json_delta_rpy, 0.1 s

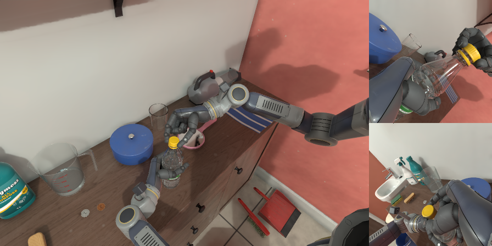R 483 51 214, -31 85 -42, 94 35 0, 15, tips 15 25 124, 15 64 126, 7 45 62, -10 43 56, -22 41 51. L 473 21 109, -27 -96 0, -96 27 -1, 27, tips 15 -19 123, 21 -66 125, 4 -56 125, -13 -60 121, -28 -74 108. Camera 192 341 696, 47 -53 -70, -70 -71 7

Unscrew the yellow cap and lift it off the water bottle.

{"right": {"position": {"x": 0.2, "y": 0.4, "z": 0.5}, "rotation": {"roll": -0.1, "pitch": 0.1, "yaw": 4.1}, "grip": 0.01}, "left": {"position": {"x": -1.4, "y": 0.5, "z": 0.0}, "rotation": {"roll": 0.0, "pitch": 0.2, "yaw": -2.4}, "grip": 0.13}}
